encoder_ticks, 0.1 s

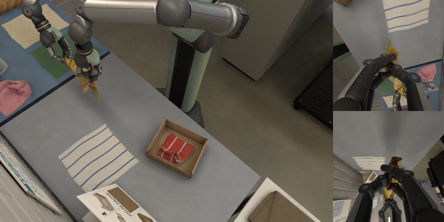R joints 115 71 -122 104 -53 36 -47, 503 -286 246, 3 63 -78, -100 4 -1, 0, tips 0 -3 145, 23 -8 143, 0 13 149, -23 -3 143. L joints 124 -9 -116 79 -64 38 -28, 519 -98 309, 1 0 -100, 89 -45 0, 0, tips 0 5 143, 23 8 143, 0 -11 148, -23 4 143. Torso joints 790. Base. Camera 903 499 1202, -44 -26 -86, -62 78 8
3352,2853,657,3231,1441,2456,1515,0,0,-3,145,23,-8,143,0,13,149,-23,-3,143,3453,1949,723,2950,1314,2478,1730,0,0,5,143,23,8,143,0,-11,148,-23,4,143,790,0,0,2048

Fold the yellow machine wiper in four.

3388,2830,659,3236,1378,2425,1523,0,0,13,136,23,-9,143,0,-3,142,-23,-4,143,3430,1943,729,2937,1302,2460,1795,0,0,-5,137,23,8,143,0,3,142,-23,4,143,790,0,0,2048
